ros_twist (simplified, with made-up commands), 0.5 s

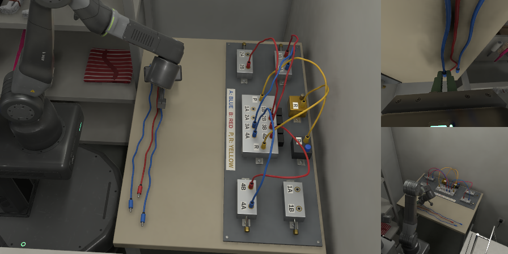R 451 169 841, -7 67 -74, -99 -11 0, 9. Base. Camera 584 -811 1948, -3 57 -82, 100 5 0

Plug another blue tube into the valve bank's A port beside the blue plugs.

twist: {linear: {x: 0.058, y: -0.032, z: 0.097}, angular: {x: -0.55, y: -0.12, z: 0.40}}
gripper: {position: 0.000}
cmd_vel: {linear: {x: 0.000, y: 0.000}, angular: {z: 0.000}}
